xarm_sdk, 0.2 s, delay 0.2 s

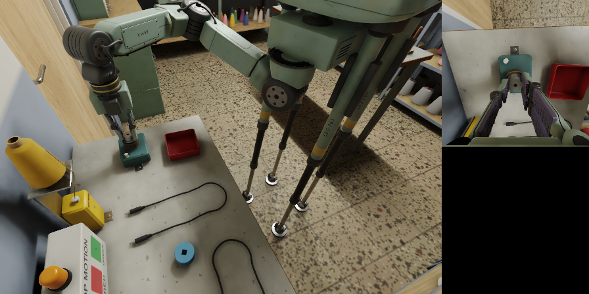R 669 -200 95, 0 0 -100, -94 33 0, 23. Base. Camera 751 319 530, -43 -51 -74, -77 64 1
arm.set_servo_cartesian([669.3, -199.9, 95.1, -179.8, -0.1, -109.2])
arm.set_gripper_position(165)
base.move(0.0, 0.0, 0.0)

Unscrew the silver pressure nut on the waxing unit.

arm.set_servo_cartesian([669.4, -199.8, 96.2, -179.9, -0.2, -57.3])
arm.set_gripper_position(89)
base.move(0.1, 0.0, 0.0)
